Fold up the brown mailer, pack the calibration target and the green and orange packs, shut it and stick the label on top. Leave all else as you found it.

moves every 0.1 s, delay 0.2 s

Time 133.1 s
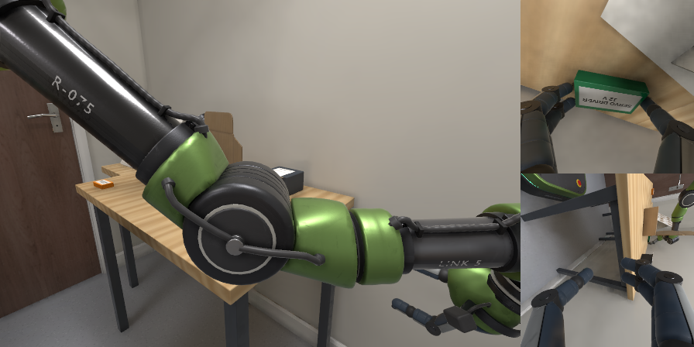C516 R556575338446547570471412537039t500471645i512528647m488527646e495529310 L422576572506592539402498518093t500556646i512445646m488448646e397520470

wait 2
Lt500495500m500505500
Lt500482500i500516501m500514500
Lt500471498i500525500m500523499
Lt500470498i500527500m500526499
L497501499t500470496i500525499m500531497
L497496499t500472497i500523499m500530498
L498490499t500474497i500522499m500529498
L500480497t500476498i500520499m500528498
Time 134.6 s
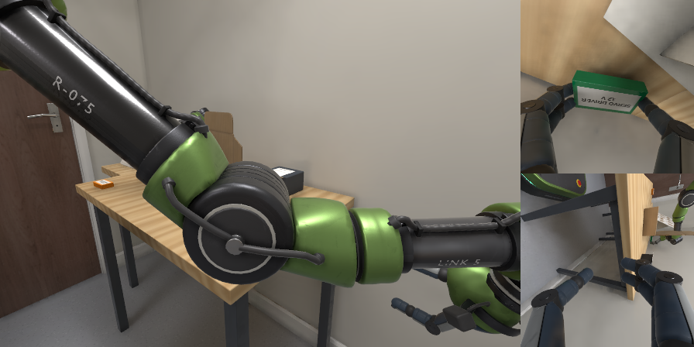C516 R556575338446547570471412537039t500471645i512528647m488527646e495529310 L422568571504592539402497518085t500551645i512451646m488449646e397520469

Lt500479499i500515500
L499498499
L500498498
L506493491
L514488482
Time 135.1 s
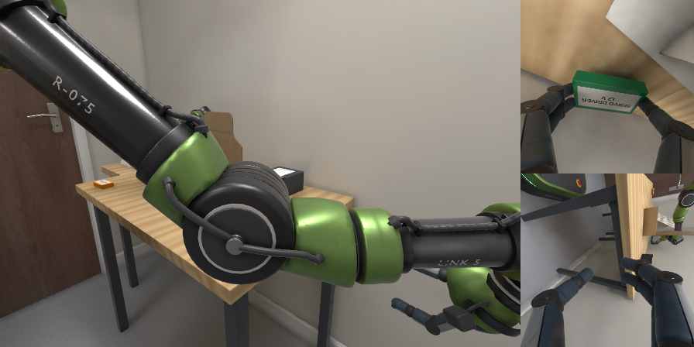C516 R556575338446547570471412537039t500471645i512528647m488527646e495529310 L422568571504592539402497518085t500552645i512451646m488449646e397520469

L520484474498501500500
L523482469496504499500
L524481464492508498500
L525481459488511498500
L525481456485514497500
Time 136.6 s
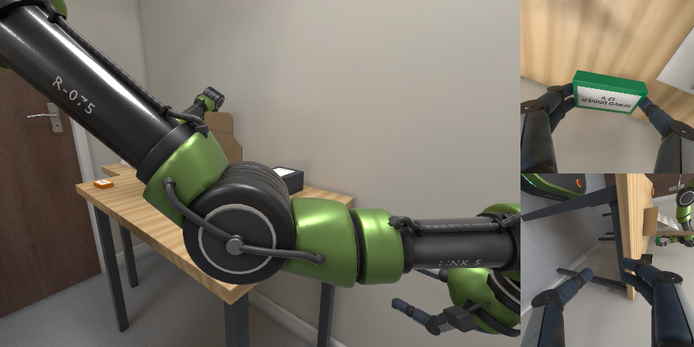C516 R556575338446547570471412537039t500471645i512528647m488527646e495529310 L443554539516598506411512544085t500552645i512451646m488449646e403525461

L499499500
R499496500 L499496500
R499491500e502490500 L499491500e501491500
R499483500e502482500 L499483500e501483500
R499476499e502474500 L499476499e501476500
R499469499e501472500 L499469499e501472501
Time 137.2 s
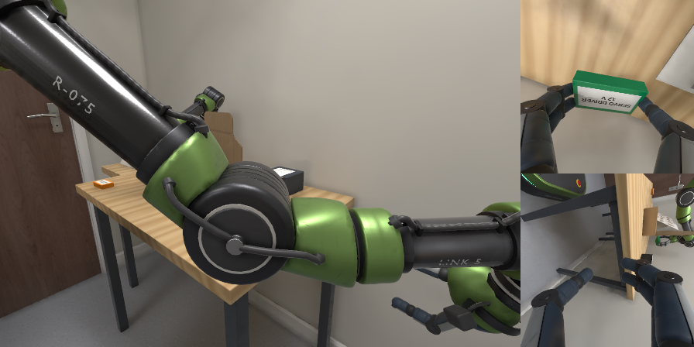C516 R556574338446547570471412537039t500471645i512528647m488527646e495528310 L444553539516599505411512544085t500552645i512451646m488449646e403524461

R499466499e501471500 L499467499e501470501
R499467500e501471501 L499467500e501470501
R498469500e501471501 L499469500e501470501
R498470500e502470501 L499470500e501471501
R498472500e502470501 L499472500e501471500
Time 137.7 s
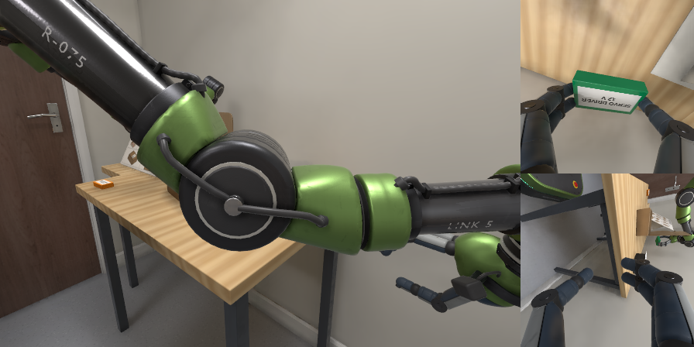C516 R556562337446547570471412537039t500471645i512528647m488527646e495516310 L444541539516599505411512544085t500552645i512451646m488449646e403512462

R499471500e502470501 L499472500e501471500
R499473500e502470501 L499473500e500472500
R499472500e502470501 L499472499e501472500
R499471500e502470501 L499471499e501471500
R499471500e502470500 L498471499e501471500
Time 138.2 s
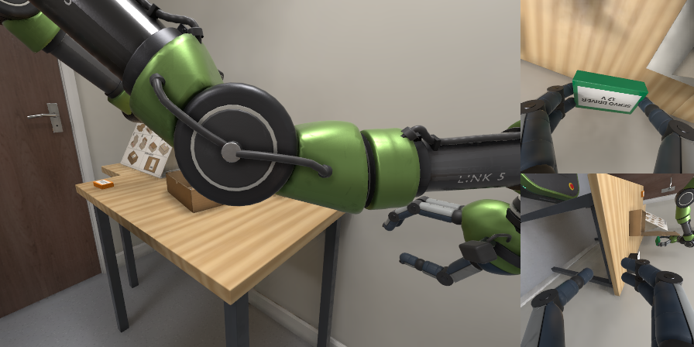C516 R556551338446547570471412537039t500471645i512528647m488527646e495505310 L444530539516599505411512544085t500552645i512451646m488449646e403501462

R499472500e502470500 L498472500e501471500
R498472499e502470500 L498472500e501471500
R498471499e502470500 L499472500e501470500
R498470499e502469500 L499471500e501470500
R499472500e502469501 L499472499e501470500
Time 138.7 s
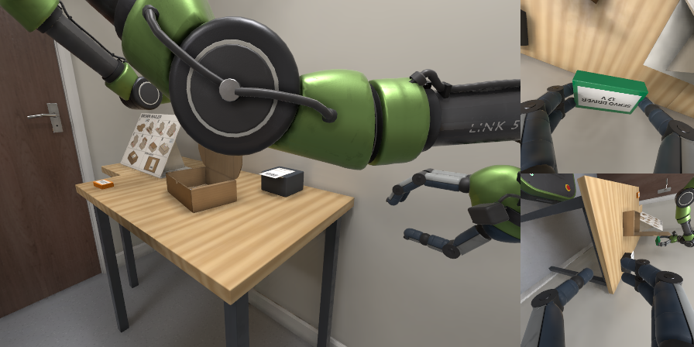C516 R556540338446547570471412537039t500471645i512528647m488527646e495494310 L443519539516599505411512544085t500552645i512451646m488449646e403490462

R499477500e502469501 L499476499e500472499
R499483500e502476501 L499484499e500479499
L499491500
hold
R499498500
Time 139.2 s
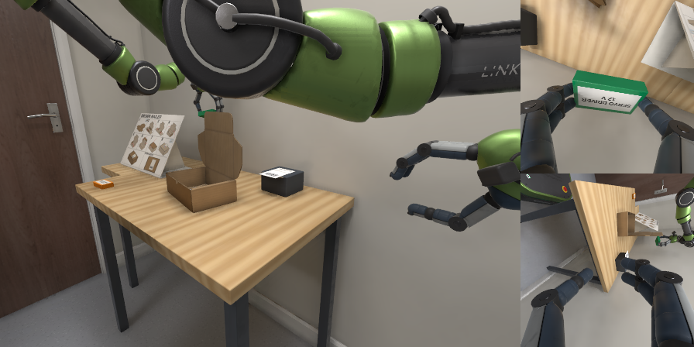C516 R556531338446547570471412537039t500471645i512528647m488527646e495485310 L444510539516599505411512544085t500552645i512451646m488449646e403481461

hold
hold
L486502481505506497500
L473505462510512494500
L461509445513517491500
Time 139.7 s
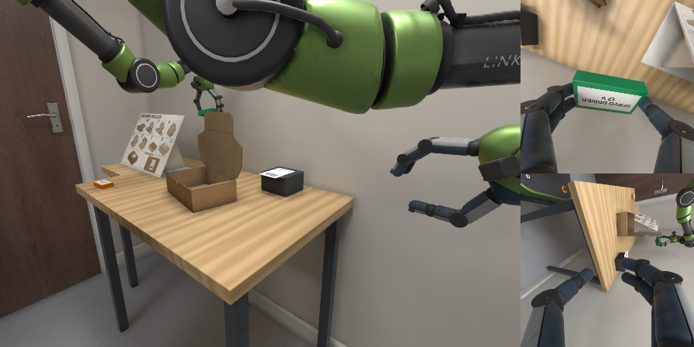C516 R556530338446547570471412537039t500471645i512528647m488527646e495484310 L444509539516599505411512544085t500552645i512451646m488449646e402482460

L456509438515519490500
L454509436515520490500
L455510436516520491500
L458510437515518491500
L464513437514517492500
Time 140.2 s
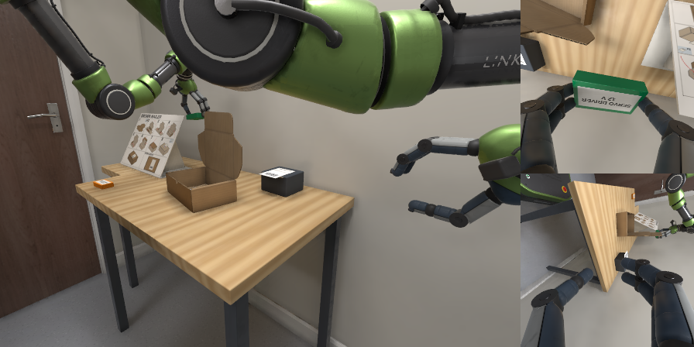C516 R556530337446547570471412537039t500471645i512528647m488527646e495484310 L430513518530594518425512566085t500552645i512451646m488449646e382506432

L476517439511512494500
L491523442508507496500
L509529445504500500500
L523535448501495502500
L533539450499492504500
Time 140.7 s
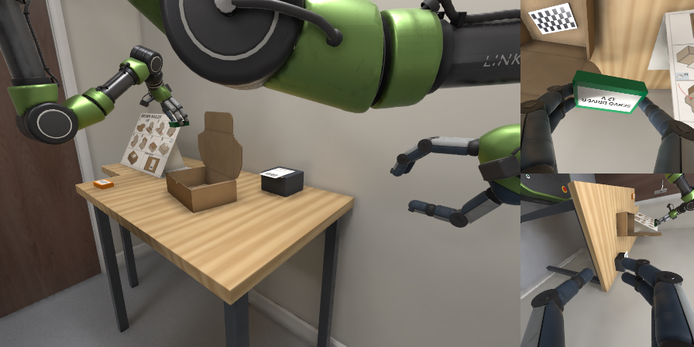C516 R556530337446547570471412537039t500471645i512528647m488527646e495484310 L420520494541587527439505579085t500552645i512451646m488449646e362513403

L537542450498490504500
L538542451498490505500
L538542451498489505500
L538542452497489505500
L536542454497490504500
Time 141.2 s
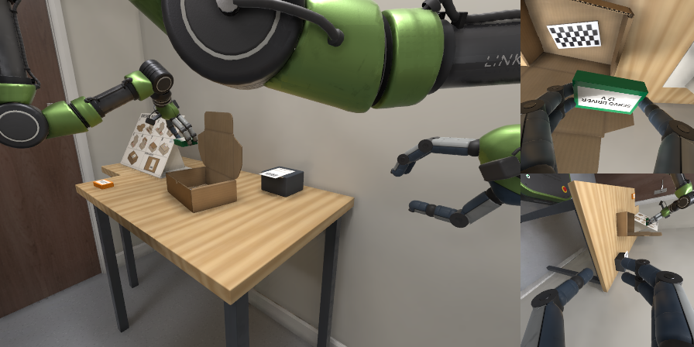C516 R556530338446547570471412537039t500471645i512528647m488527646e495484310 L434536475533589530430502571085t500552645i512451646m488449646e359513401

L529543463498492504500
L520545474498495503500
L510547485
L504548493499499500500
L501546497
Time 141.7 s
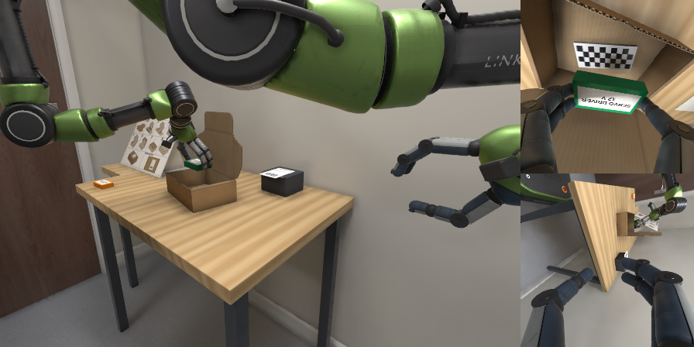C516 R556530337446547570471412537039t500471645i512528647m488527646e495484310 L447553460524592532422499563085t500552645i512451646m488449646e366513404

L499542499
L499534500
L499525500t500482500i500511500m500518500
L499514500t500493500i500504500m500507500
L498507500t500501500i500499500m500499500
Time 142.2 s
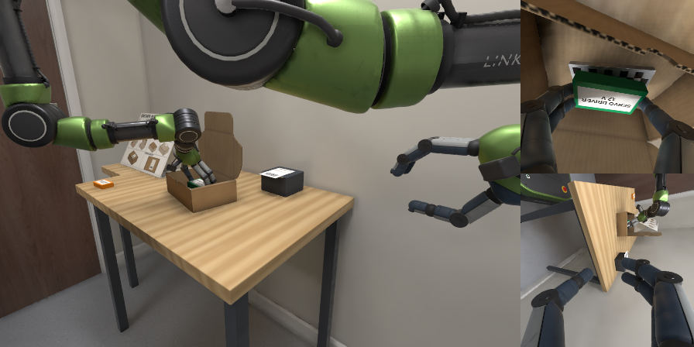C516 R556530337446547570471412537039t500471645i512528647m488527646e495484310 L448569459524592532422499562085t500552645i512451646m488449646e366513404

L498502500t500502500i500498500m500498500
Lt500503500i500497500m500497500
Lt500504500i500496500m500496500
Lt500507500i500491500m500493500
Lt500505500m500496500
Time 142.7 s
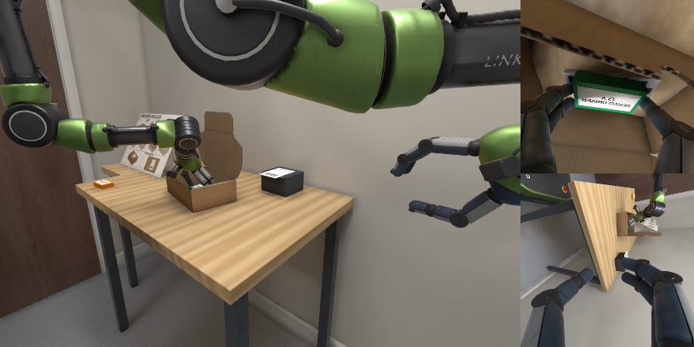C516 R556530337446547570471412537039t500471645i512528647m488527646e495484310 L448573459524592531422499562091t500555645i512448646m488446646e366513404

Li500495500
Li500499500
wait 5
L499500501
hold
hold
L498480501
L498461501
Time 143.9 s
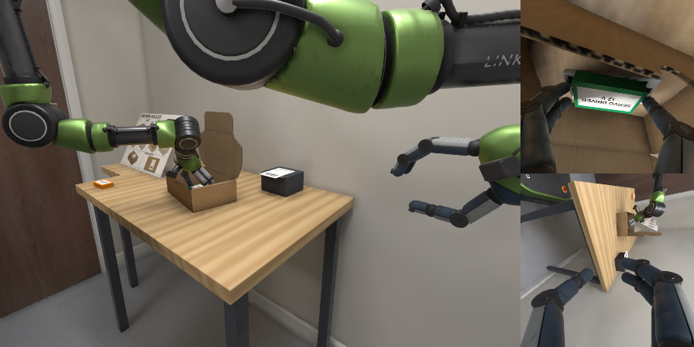C516 R556530337446547570471412537039t500471645i512528647m488527646e495484310 L448573459524592531422499562102t500560645i512441646m488441646e366513404

L497447503499500500500
L493447508t500498500i500501500m500501500
L484459525496499501500t500499500i500502500
L473475543494499502500
L462489559492499502500m500501500
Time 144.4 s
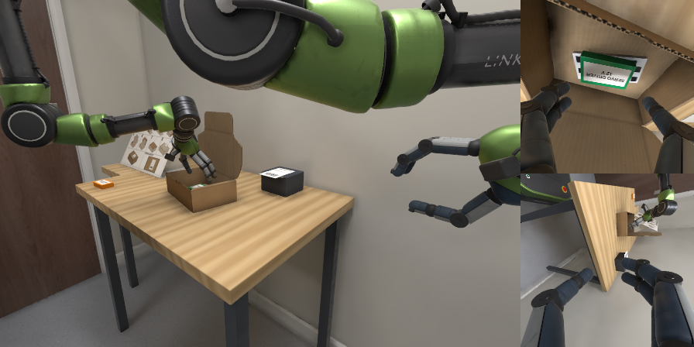C516 R556530337446547570471412537039t500471645i512528647m488527646e495484310 L446556461524592530422500562100t500559645i512441646m488442646e365513404

L452497565492499502500
L443501564492499502500
L436502560493499502500
L430503553495500501500
L425504547496500501500
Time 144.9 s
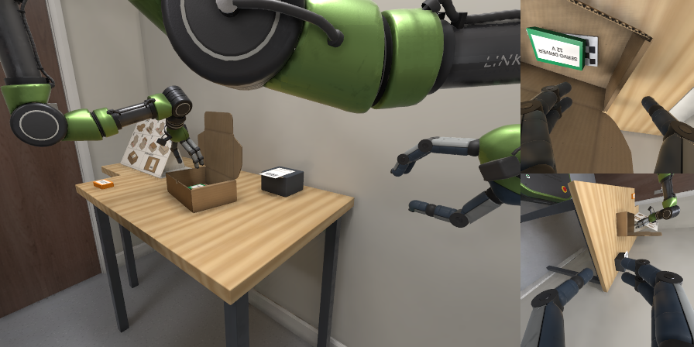C516 R556530338446547570471412537039t500471645i512528647m488527646e495484310 L428554484522596519421506561100t500559645i512442646m488442646e366513406

L420506538497500501500
L417506530
L415507521499500502500
L413507513
L412507503500499502500
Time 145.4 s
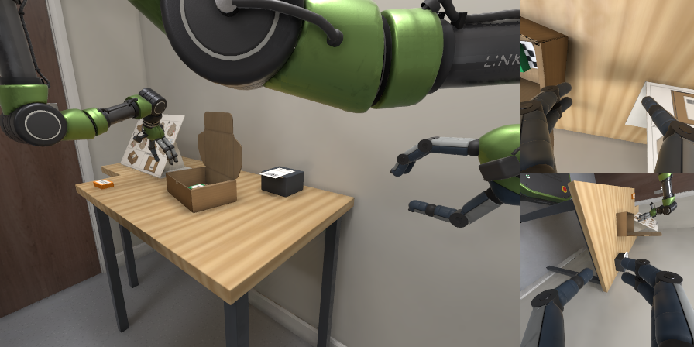C516 R556530338446547570471412537039t500471645i512528647m488527646e495484310 L397556499521597514421508561100t500559645i512442646m488442646e362513403

L412507495501499503500
L414507486502499504500
L415507479502499505500
L417506472503498505500
L422505469503498505500
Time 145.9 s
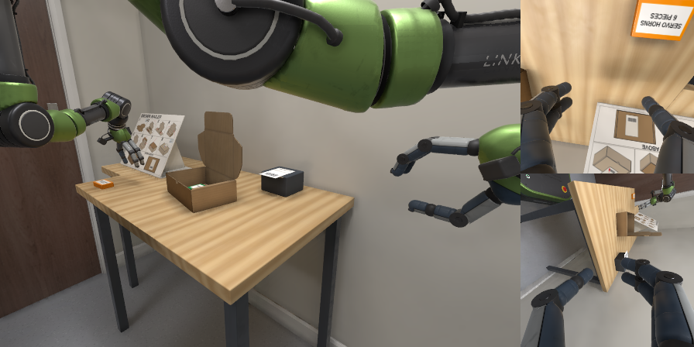C516 R556530338446547570471412537039t500471645i512528647m488527646e495484310 L363559496518597515421505561100t500559645i512442646m488442646e362512392

L443504476
L467502485501499503500
hold
hold
hold
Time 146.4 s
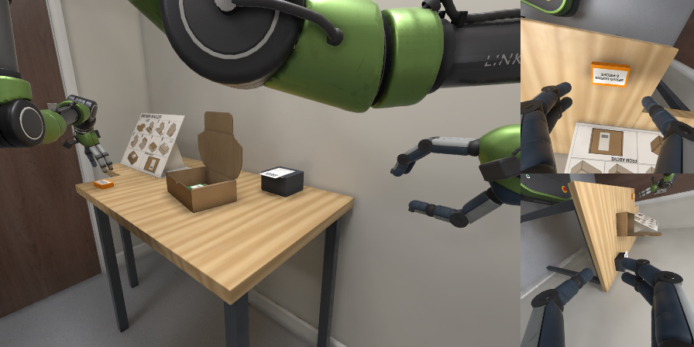C516 R556530337446547570471412537039t500471645i512528647m488527646e495484310 L343560488514598517420501559100t500559645i512442646m488442646e366511384

hold
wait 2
L499516501t500494500i500506500m500506500
L499531502
L500542503t500494500m500506500
L500543503t500496501i500503501
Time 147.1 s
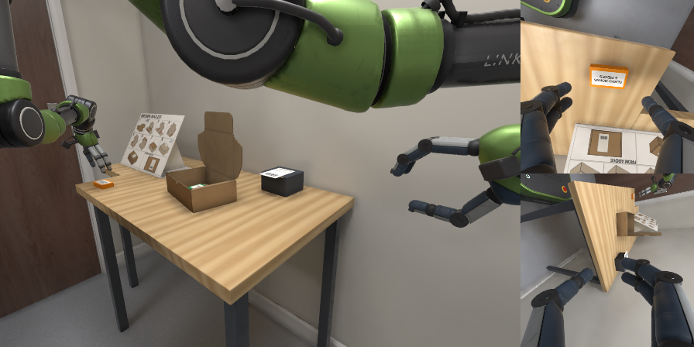C516 R556530337446547570471412537039t500471645i512528647m488527646e495484310 L342562488513598517419500559095t500557645i512445646m488445646e366511384

L500536502t500490501i500508501m500508501
L499527501t500499500i500502500m500501500
L499516500
Lm500498500
Lt500502500
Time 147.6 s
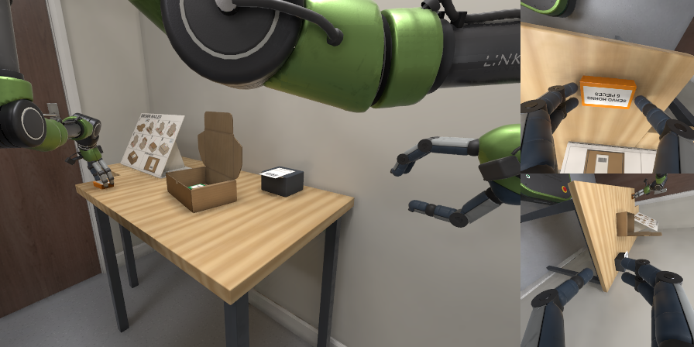C516 R556530338446547570471412537039t500471645i512528647m488527646e495484310 L343576489513598517419500559080t500548646i512452647m488451647e366511385

Lt500495500i500505500m500505500
Li500506500m500509500
Li500506501m500505500
Lt500495500i500506501m500505500
Lt500495500i500507501m500504500
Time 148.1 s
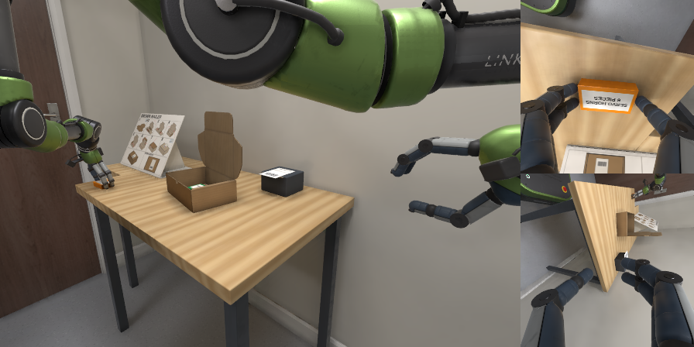C516 R556530337446547570471412537039t500471645i512528647m488527646e495484310 L343577489513598517419501559076t500547645i512452646m488455646e366511385

Lt500500501i500506501m500501500
Lt500501500
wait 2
Lt500490499i500509500m500508499
Lt500478497i500518499m500517498
Lt500470494i500526498m500524497
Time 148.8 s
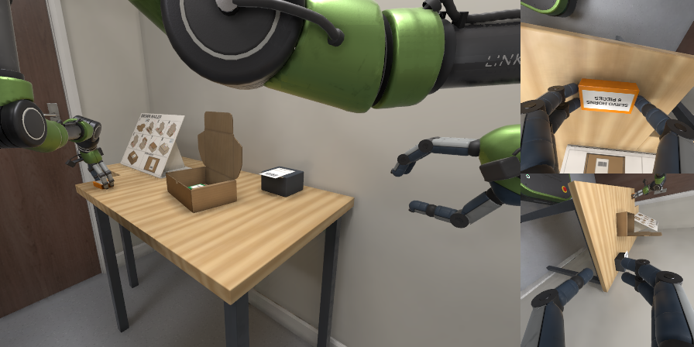C516 R556530337446547570471412537039t500471645i512528647m488527646e495484310 L343577489514598516419501559074t500546645i512452646m488456646e366511385

L498502500t500473495i500524498m500525497
L498497500m500527496
L498489500t500478497i500521499m500525497
L498475500t500480497i500519499m500522497
L498464500t500481498i500517499
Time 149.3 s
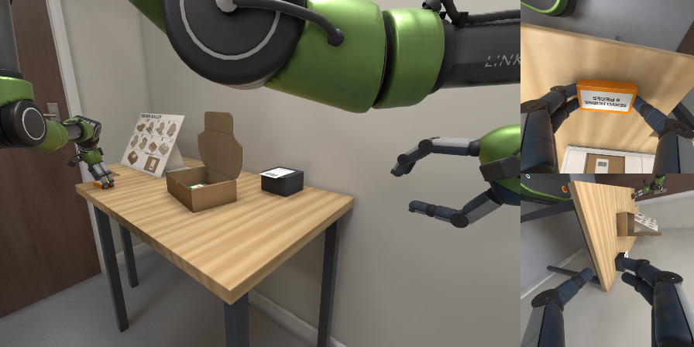C516 R556530338446547570471412537039t500471645i512528647m488527646e495484310 L343576489513598517419501559069t500542645i512456646m488456646e366511385

L499469500t500481497i500515499m500520498
L499481499m500519498
hold
hold
hold
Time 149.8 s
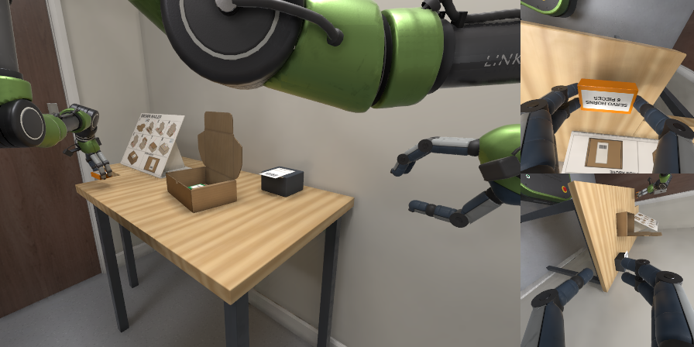C516 R556530337446547570471412537039t500471645i512528647m488527646e495484310 L343566488513598517419500559069t500543645i512456646m488457646e366511384

hold
L522496512499502499500
L546493524498504498500
L567490531497506498500
L576489530496507498500
L580488524497507498500
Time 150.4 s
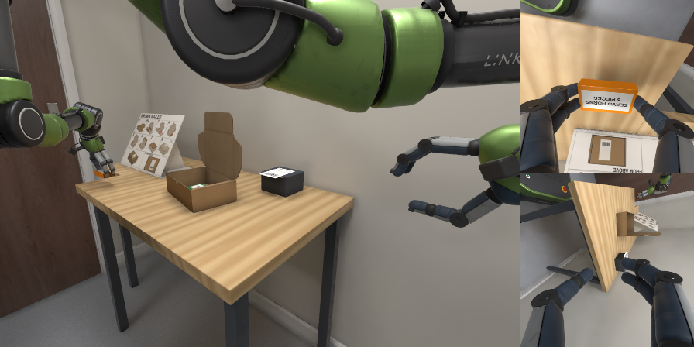C516 R556530337446547570471412537039t500471645i512528647m488527646e495484310 L350565493514598516421502561069t500543645i512456646m488457646e363512389

L582487517497506498500
L583486508498506498500
L584486500498505499500
L584487490498505499500
L582488482499505499500
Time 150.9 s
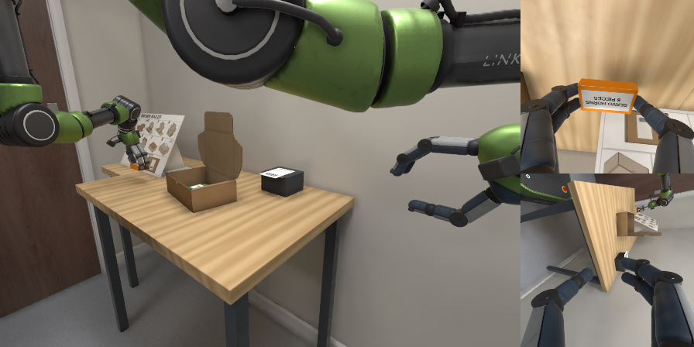C516 R556530338446547570471412537039t500471645i512528647m488527646e495484310 L382560501516598511426505568069t500543645i512456646m488457646e362513402

L580488473500505499500
L577489465500505500500
L573491457501505500500
L568492450501505500500
L563493443502506500500
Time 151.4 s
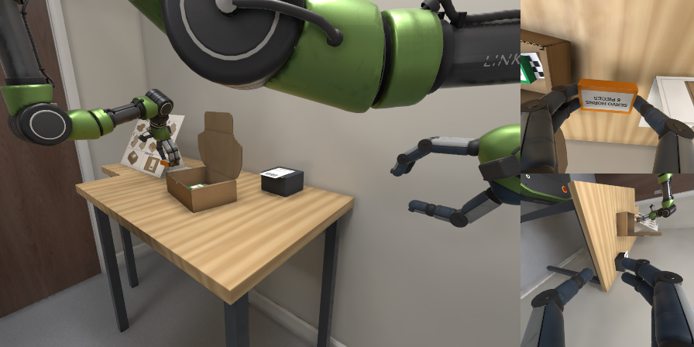C516 R556530338446547570471412537039t500471645i512528647m488527646e495484310 L411556495517598509430505572069t500543645i512456646m488457646e365513407

L557494437502506500500
L551496433503506500500
L543499434503505500500
L531511447502504500500
L519524463501503499500
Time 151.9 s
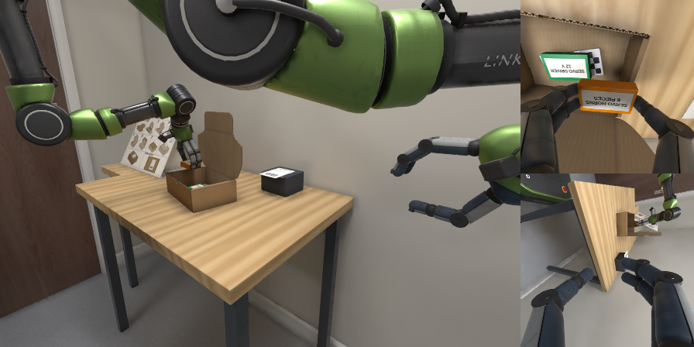C516 R556530337446547570471412537039t500471645i512528647m488527646e495484310 L439554471516598512436501577069t500543645i512456646m488457646e368513406

L509535480
L503540491
L500534497
L499525499t500485499i500511499m500515499
L499514499t500495500i500504500m500505500
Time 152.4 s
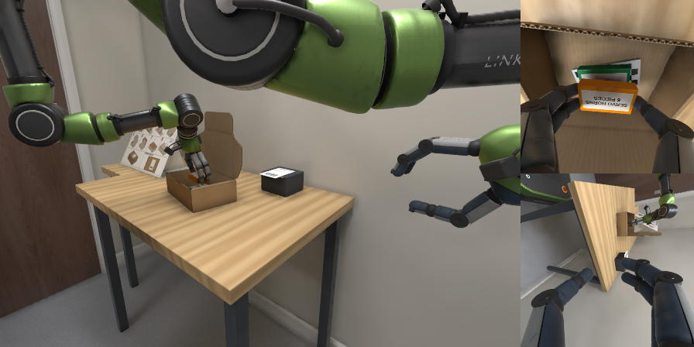C516 R556530337446547570471412537039t500471645i512528647m488527646e495484310 L446564459517598513439500579069t500543645i512456646m488457646e368513405

L499507500t500501500i500499500m500499500
Lt500502500i500498500m500498500
Lt500502500i500496501m500496500
Lt500503500i500495501m500495500
Lt500508500i500490501m500494500
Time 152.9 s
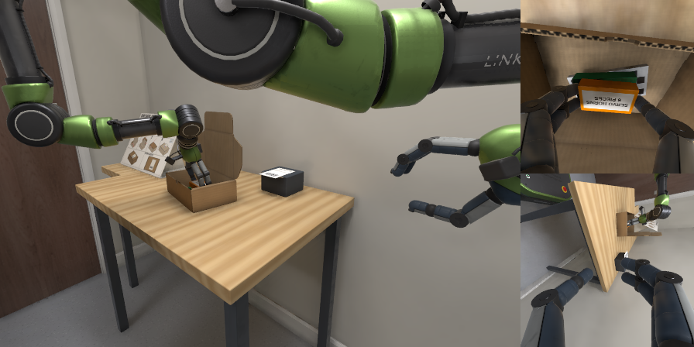C516 R556530337446547570471412537039t500471645i512528647m488527646e495484310 L446568459518598513439501579073t500546645i512456646m488455647e367513405

Li500489501
Lt500504500i500487501
Li500487500
Li500487500
hold
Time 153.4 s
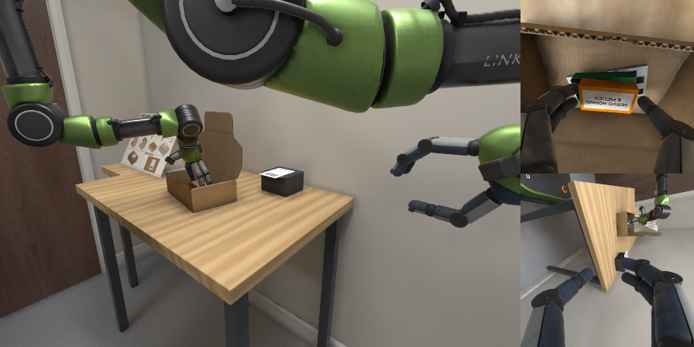C516 R556530337446547570471412537039t500471645i512528647m488527646e495484310 L446568459518598512439501579085t500553645i512451647m488449647e367513405

Li500499500
Li500506500
Li500508500
hold
Li500505500
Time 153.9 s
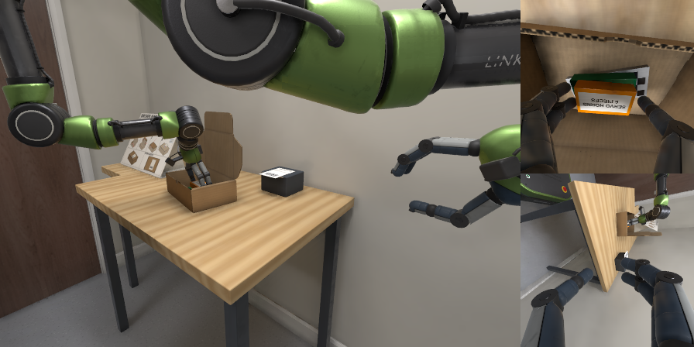C516 R556530337446547570471412537039t500471645i512528647m488527646e495484310 L446569459517598513439500579089t500553645i512443647m488449647e367513405

hold
Li500503500
Rt500501500i500499500 Li500503500
R493496511501497494500t500502500i500498500m500499500 L499488500
R484493528503492485500t500508498i500493499m500494499 L499469500
